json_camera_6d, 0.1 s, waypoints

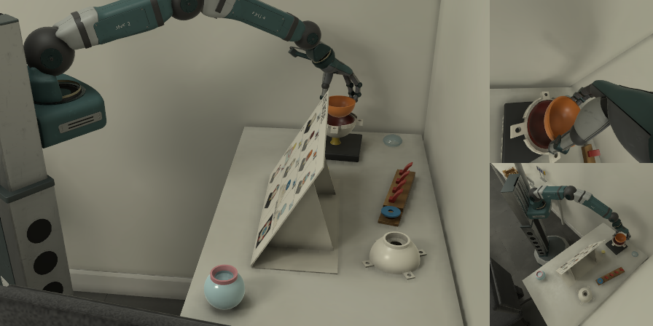R 270 -182 1871, 6 92 38, 88 -23 41, 87, tips 16 -4 124, 21 97 126, 4 98 125. Base. Camera 887, -2 -88 -47
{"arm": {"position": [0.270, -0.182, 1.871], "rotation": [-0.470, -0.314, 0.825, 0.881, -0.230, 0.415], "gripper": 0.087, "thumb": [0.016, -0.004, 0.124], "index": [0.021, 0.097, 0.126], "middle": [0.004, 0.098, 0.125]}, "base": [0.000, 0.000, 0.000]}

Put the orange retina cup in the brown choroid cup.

{"arm": {"position": [0.268, -0.184, 1.878], "rotation": [-0.469, -0.317, 0.824, 0.881, -0.230, 0.413], "gripper": 0.073, "thumb": [0.015, 0.006, 0.126], "index": [0.021, 0.090, 0.127], "middle": [0.004, 0.095, 0.126]}, "base": [0.000, 0.000, -0.001]}
